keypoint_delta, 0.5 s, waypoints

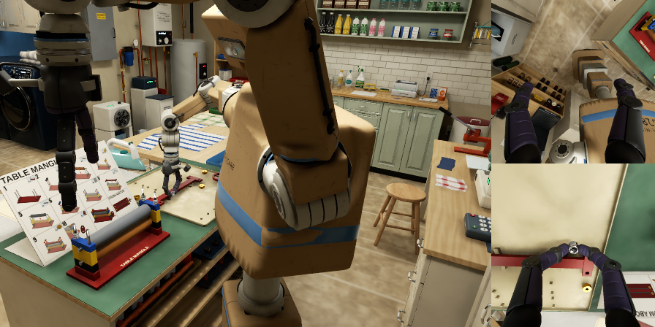R -272 665 1290, -1 100 0, -47 0 -88, 10, tips 0 -14 145, 0 14 146. L -216 205 441, 0 100 0, -20 0 98, 126, tips 0 75 146, 0 -74 147. Base. Camera 725, 2 38 93, 100 -4 0

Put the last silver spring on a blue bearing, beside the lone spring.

R459440450497500491507500509t500509496i500486494 L501500500499500499499501499 B500501500
